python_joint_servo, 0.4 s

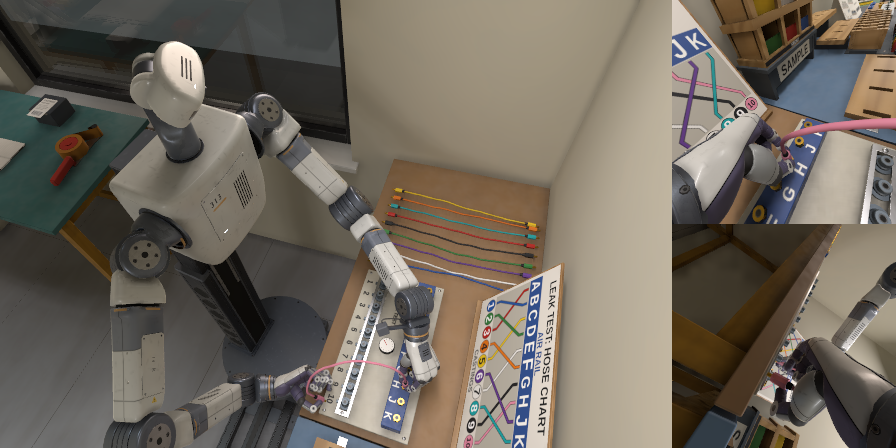R joints 48 54 -123 101 95 64 -121, 444 -218 30, 99 -10 -12, 11 99 0, 15, tips 17 26 106, 17 68 108, 6 44 74, -10 40 66, -21 39 60. L joints 44 1 -47 60 49 -53 8, 611 -110 62, -21 -33 -92, -84 54 0, 1, tips 16 -36 124, 16 -58 126, 7 -45 63, -10 -43 56, -22 -42 51. Torso joints 849. Base. Camera 682 -435 1203, -32 49 -81, 89 45 -8
right.servo_j([0.830, 0.947, -2.151, 1.765, 1.652, 1.117, -2.118])
right.gripper.move(0.015)
right.move_thumb(0.017, 0.026, 0.106)
right.move_index(0.017, 0.068, 0.108)
right.move_middle(0.006, 0.044, 0.074)
right.move_ring(-0.010, 0.040, 0.066)
right.move_little(-0.021, 0.039, 0.060)
left.servo_j([0.762, 0.017, -0.823, 1.048, 0.855, -0.921, 0.143])
left.gripper.move(0.001)
left.move_thumb(0.016, -0.036, 0.124)
left.move_index(0.016, -0.058, 0.126)
left.move_middle(0.007, -0.045, 0.063)
left.move_ring(-0.010, -0.043, 0.056)
left.move_little(-0.022, -0.042, 0.051)
torso.move(0.849)
base.move(0.000, 0.000, 0.000)

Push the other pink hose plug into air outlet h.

right.servo_j([0.829, 0.943, -2.160, 1.735, 1.608, 1.123, -2.086])
right.move_thumb(0.017, 0.025, 0.106)
left.servo_j([0.761, 0.019, -0.823, 1.053, 0.854, -0.924, 0.146])
left.gripper.move(0.000)
left.move_thumb(0.021, -0.064, 0.112)
left.move_index(0.022, -0.029, 0.112)
left.move_middle(0.007, -0.044, 0.064)
left.move_ring(-0.010, -0.042, 0.056)
left.move_little(-0.021, -0.041, 0.051)
